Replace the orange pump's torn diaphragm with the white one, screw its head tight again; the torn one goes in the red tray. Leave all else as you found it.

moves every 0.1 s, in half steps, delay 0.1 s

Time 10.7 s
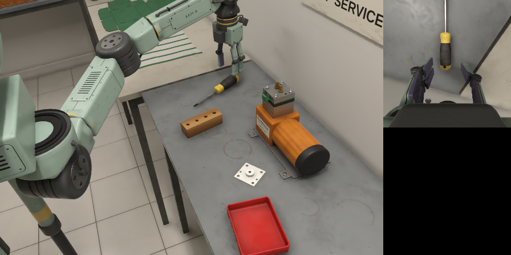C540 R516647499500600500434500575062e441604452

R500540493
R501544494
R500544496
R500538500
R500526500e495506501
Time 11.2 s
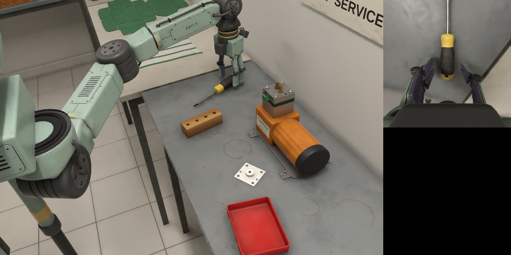C540 R516657498500600500434500575062e438609454

R500518500
R500508500
hold
hold
R500500500498500499460
R500500500498500499460
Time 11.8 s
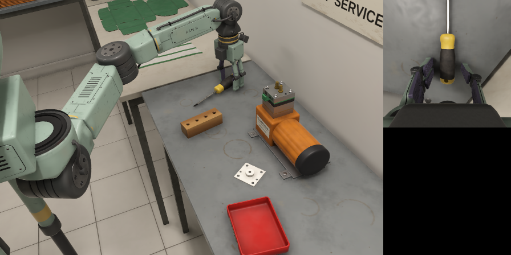C540 R516661498500600500434500575062e438611454

R500500500500500500460
R500500500500500500460
R500500500500500500460
R500500500500500500462
hold
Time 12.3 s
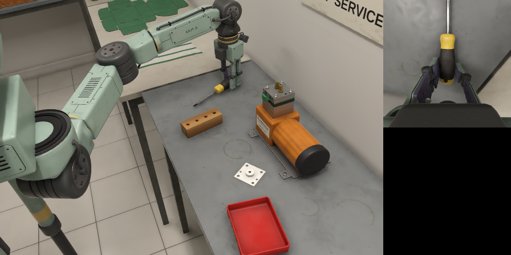C540 R516661498500600500434501575033e438611454

hold
hold
hold
hold
hold
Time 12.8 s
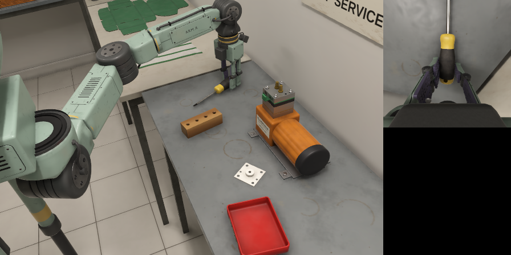C540 R516661498500600500434500575032e438611454

hold
Re502516501
Re502526501
R500496500
R500484500
R498468499500496500500
